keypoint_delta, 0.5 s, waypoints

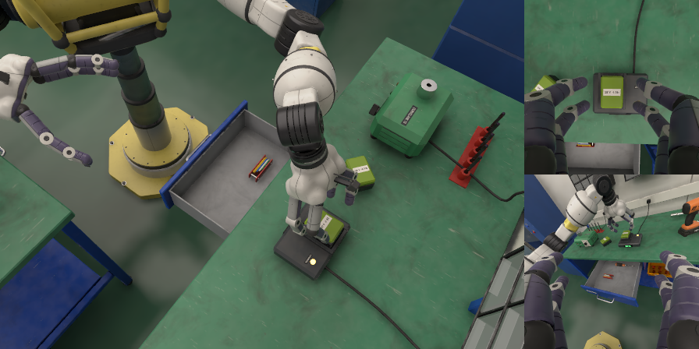R -375 802 587, 92 37 -8, -22 34 -92, 202, tips 29 -117 235, 29 116 235, -29 116 235, -29 -116 235. L 201 1000 415, 31 93 -20, -58 2 -82, 102, tips 29 64 234, 29 -64 234, -29 -64 234, -29 64 234. Camera 1327, 2 88 47, 100 -3 0

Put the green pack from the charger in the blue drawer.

R499500501500499499501499499 L500512502503495497499500489t500500500i500500500m500500500r500501500
